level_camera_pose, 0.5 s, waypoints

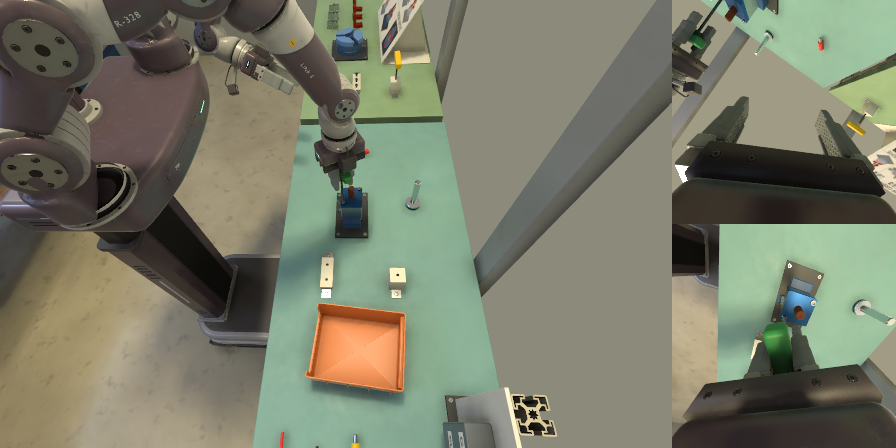R -21 574 478, -1 100 0, 90 0 43, 24. L -145 504 753, 86 43 -27, 7 42 90, 94. Base. Camera 1602, -5 85 53, 100 6 0
R495644370499600500590500543024 L464626438586543473507542590094 B500500500

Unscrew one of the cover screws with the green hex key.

R495644370500600500582500442000 L464626438586544473507542590094
